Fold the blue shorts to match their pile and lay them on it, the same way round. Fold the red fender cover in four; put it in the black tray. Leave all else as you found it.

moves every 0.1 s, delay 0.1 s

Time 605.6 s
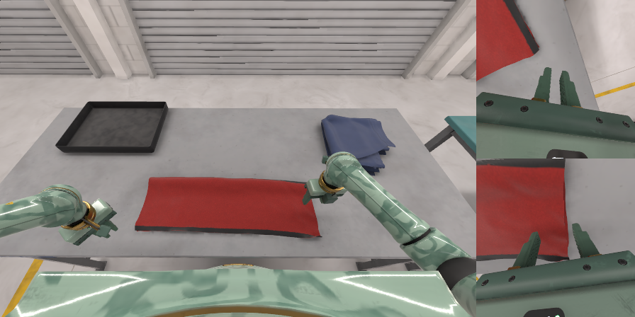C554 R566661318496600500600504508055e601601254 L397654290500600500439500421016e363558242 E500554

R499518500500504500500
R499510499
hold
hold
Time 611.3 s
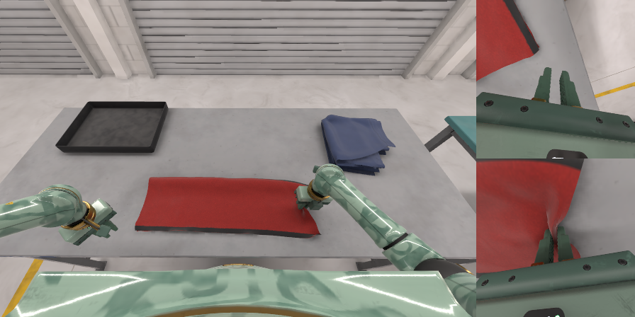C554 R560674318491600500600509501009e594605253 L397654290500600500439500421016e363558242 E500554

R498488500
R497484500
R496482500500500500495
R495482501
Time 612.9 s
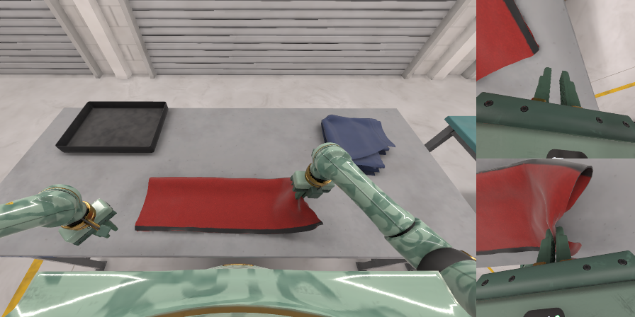C554 R551650318490600500600510501005e597602259 L397654289500600500439500421016e363558242 E500554

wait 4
R500500499
hold
hold
hold
R498494500
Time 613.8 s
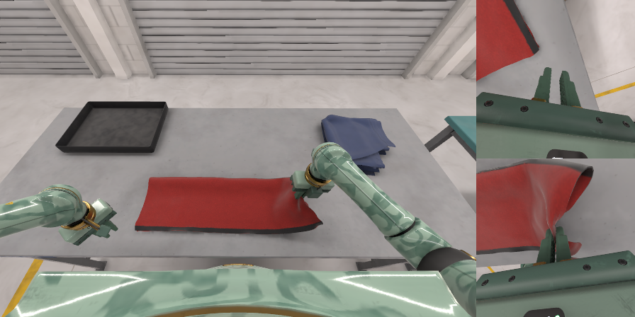C554 R551650318490599500599510501005e597602259 L397654290500600500439500421016e363558242 E500554

R495487501
R491480501500500499500
R487476501e496497514
R485476501500500499500
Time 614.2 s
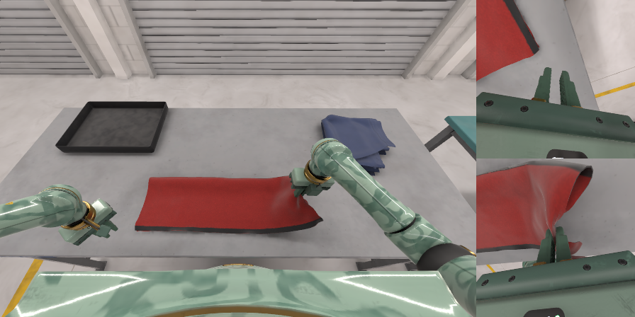C554 R548645318491600500600509501005e597601261 L397654290500600500439500421016e363558242 E500554

R485477501499500498500
R484477501499500498500
R483478501500500498500
R482480501500500497500
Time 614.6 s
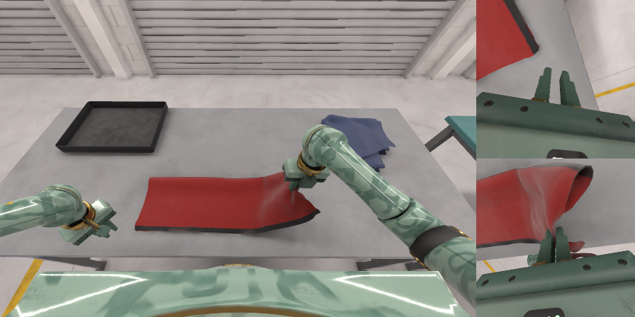C554 R541635319493600500600507500005e595598270 L397654289500600500439500421016e363557242 E500554

R480481501500500497500
R480483501500500497500
R483485501500500497500e494483524
R486489500e495485519
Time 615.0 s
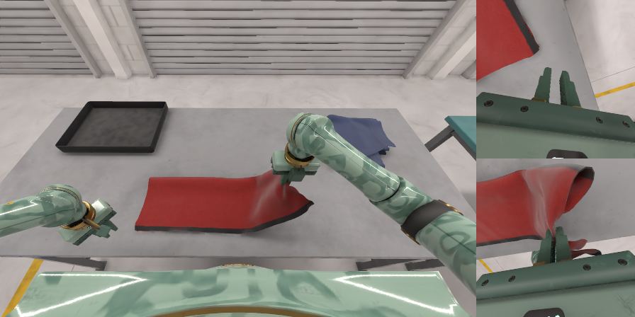C554 R533626319498600500600502500005e591592280 L397654289500600500439500421016e363557242 E500554

R490492500500500499500
R495496500
hold
hold
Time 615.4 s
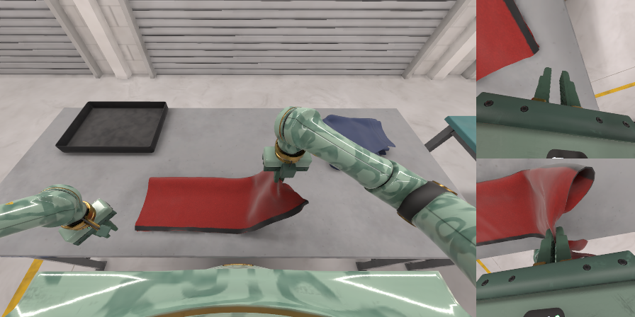C554 R529623320500600500600500500005e590588286 L397654289500600500439500421016e363558242 E500554

hold
hold
hold
hold
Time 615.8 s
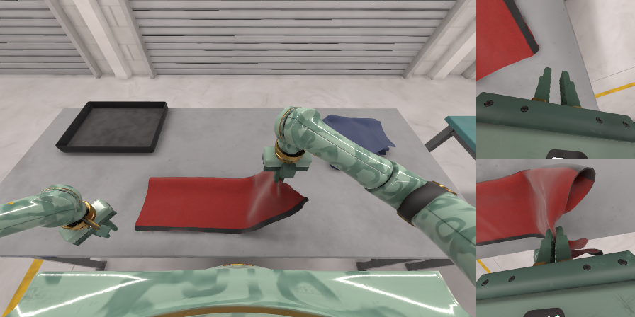C554 R528623320500600500600500500005e590588286 L397654289500600500439500421016e363558242 E500554

hold
hold
hold
hold
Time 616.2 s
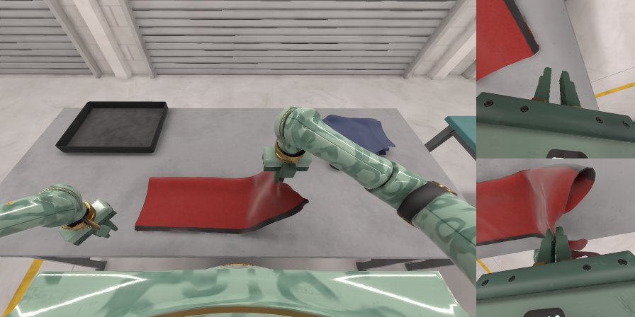C554 R529623320500600500600500500005e590588286 L397654289500600500439500421016e363558242 E500554

hold
hold
B500504500
B500511500
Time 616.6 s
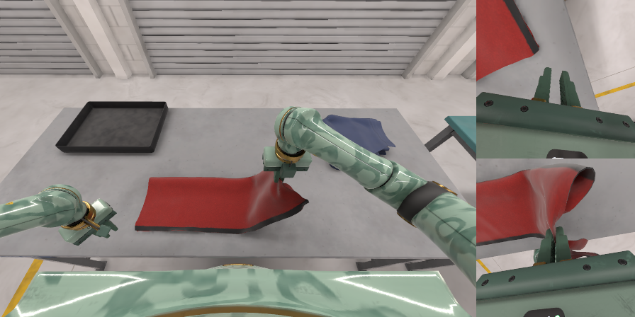C554 R528623320500600500600500500005e590588286 L397654289500600500439500421016e363558242 E500554

B500518500
B501524500
B501530500
B501536500
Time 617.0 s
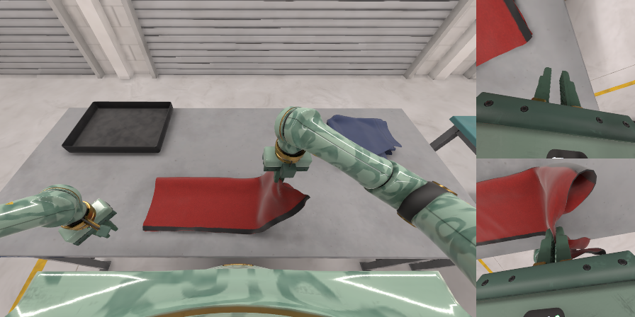C554 R529623320500600500600500500005e591588286 L397654290500600500439500421016e364558242 E500554

B501541500
B501545500
B501548500
B501549501
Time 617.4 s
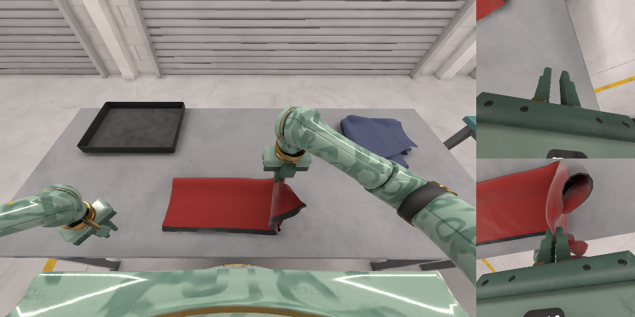C554 R529623320500600500600500500005e592588286 L397654289500600500439500421016e365558242 E500554

B501549501
B501549500
B501549500
B501547500
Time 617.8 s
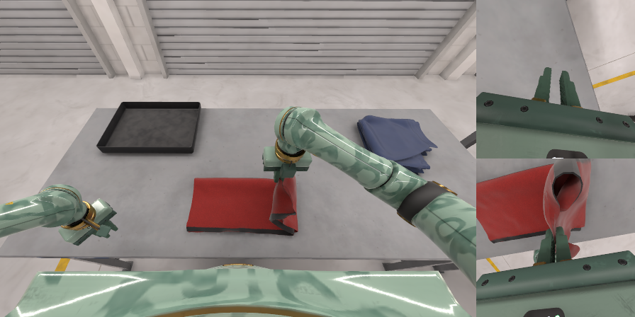C554 R528623320500600500600500500005e592588286 L397654289500600500439500421016e365558242 E500554

B501543500
B501539500
B501535500
B500529500
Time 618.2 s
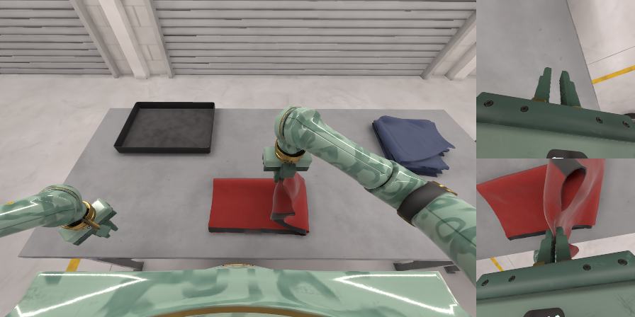C554 R529623320500600500600500500005e592588286 L397654290500600500439500421016e365558242 E500554

B500522500
B500515500
B500509500
hold
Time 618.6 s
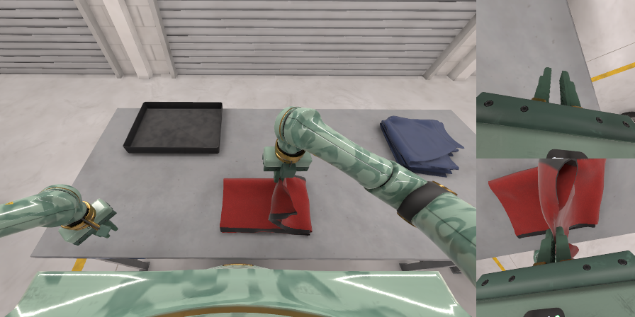C554 R529623320500600500600500500005e590588286 L397654290500600500439500421016e364558242 E500554

hold
hold
hold
hold
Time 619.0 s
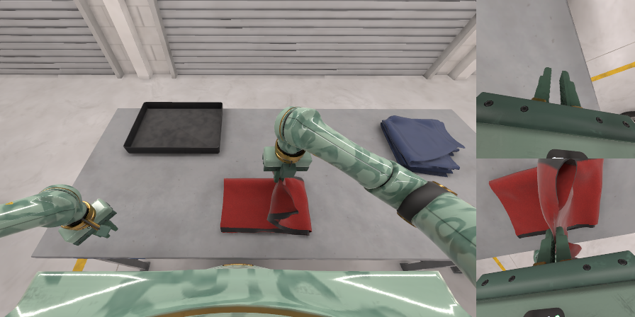C554 R528623320500600500600500500005e589588286 L397654289500600500439500421016e363558242 E500554

hold
hold
hold
hold
hold
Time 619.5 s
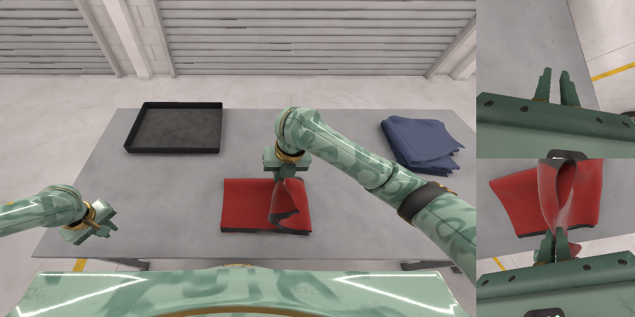C554 R529623320500600500600500500005e590588286 L397654289500600500439500421016e363558242 E500554

R495502500500500498500
R490506501500500497500
R485510501500500495500e484498510
R482512501500500494500e481495513
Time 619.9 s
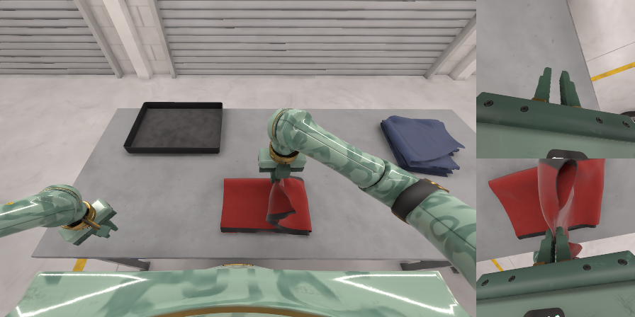C554 R526625320503600500600497500005e587588288 L397654289500600500439500421016e363558242 E500554

R481514501500500494500e478498512
R482515502501500494500e476502508
R483515501501499493500e475504505
R484515501500499494500
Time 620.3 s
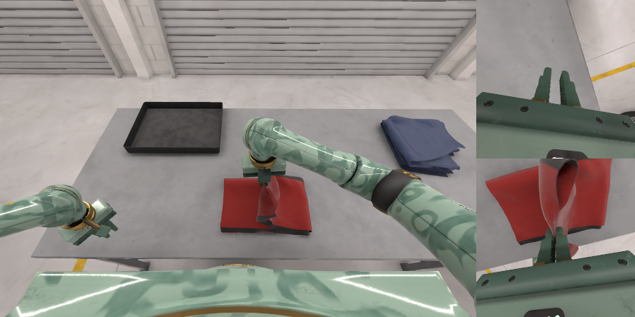C554 R518632321513599500599487500005e578587292 L397654289500600500439500421016e363557242 E500554

R484516501500500496500
R484517501500500497500
R485518500501500497500
R486519500501500498500
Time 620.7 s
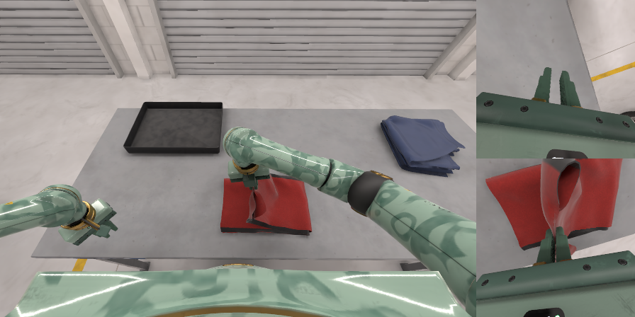C554 R511639321520598500598480501005e567590293 L397654289500600500439500421016e363557242 E500554

R486520500500500498500
R486520501500500498500
R487520501501500498500
R488520500
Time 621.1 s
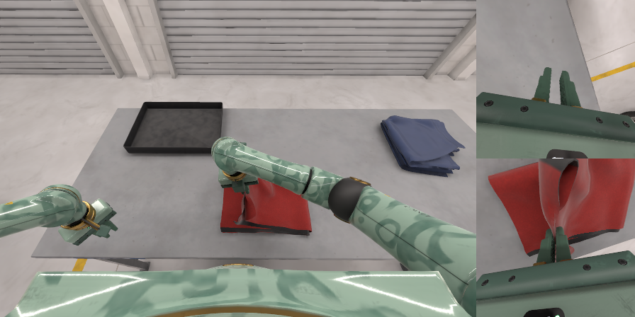C554 R504649321523597499597477500004e558593290 L397654289500600500439500421016e363557242 E500554

R488521500
R488521501e481506490
R490519501e483505491
R492517500
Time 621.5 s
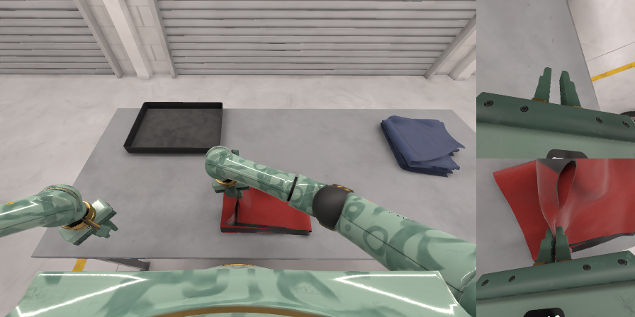C554 R499658322524597500597476500004e549595287 L397654290500600500439500421016e363558242 E500554

R494514500
R496510500
R498505500
hold
